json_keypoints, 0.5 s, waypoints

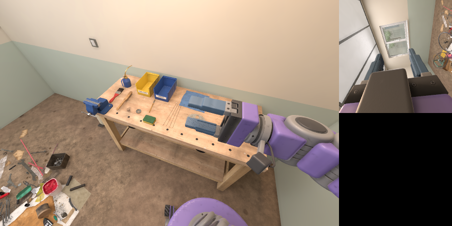R 266 110 643, 26 97 0, 0 0 -100, 63. Base. Head 5 48. Camera 52 146 878, 66 6 -75, 9 -100 0
{"arm": {"points": [234.2, -5.6, 642.7, 265.6, 110.2, 684.0, 265.6, 110.2, 601.4]}, "base": [0.0, 0.0, 0.000], "head": [0.087, 0.839]}

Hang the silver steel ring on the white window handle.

{"arm": {"points": [232.4, -6.1, 643.1, 263.8, 109.8, 684.3, 263.9, 109.7, 601.8]}, "base": [65.0, -111.4, -0.116]}
